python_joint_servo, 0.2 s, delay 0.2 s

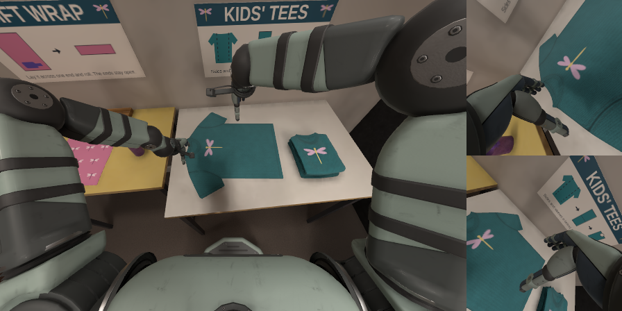R joints 146 -4 39 91 37 -19 5, 563 -13 320, -1 1 -100, 100 0 -1, 81, tips 13 -10 103, 18 89 104, 3 90 105, -11 90 102. L joints 124 24 19 111 19 22 -18, 531 218 91, -1 0 -100, -100 1 1, 81, tips 13 10 103, 18 -89 104, 3 -89 105, -11 -90 102. Torso joints 757. Base. Head 0 56. Camera 126 1 678, 56 0 -83, 0 -100 0
right.servo_j([2.554, -0.076, 0.684, 1.580, 0.649, -0.330, 0.092])
right.gripper.move(0.081)
right.move_thumb(0.013, -0.010, 0.103)
right.move_index(0.018, 0.089, 0.104)
right.move_middle(0.003, 0.090, 0.105)
right.move_ring(-0.011, 0.090, 0.102)
left.servo_j([2.160, 0.425, 0.337, 1.930, 0.336, 0.388, -0.322])
left.gripper.move(0.081)
left.move_thumb(0.013, 0.010, 0.103)
left.move_index(0.018, -0.089, 0.104)
left.move_middle(0.003, -0.089, 0.105)
left.move_ring(-0.011, -0.090, 0.102)
torso.move(0.757)
base.move(0.000, 0.000, 0.000)
head.move(0.000, 0.979)

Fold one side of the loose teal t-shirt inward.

right.servo_j([2.548, -0.026, 0.660, 1.659, 0.628, -0.262, 0.089])
right.move_thumb(0.013, -0.008, 0.104)
right.move_index(0.018, 0.087, 0.105)
right.move_middle(0.003, 0.089, 0.105)
right.move_ring(-0.011, 0.088, 0.102)
left.servo_j([2.148, 0.422, 0.337, 1.925, 0.332, 0.394, -0.321])
left.move_thumb(0.013, 0.008, 0.104)
left.move_index(0.018, -0.087, 0.105)
left.move_middle(0.003, -0.088, 0.105)
left.move_ring(-0.011, -0.089, 0.102)
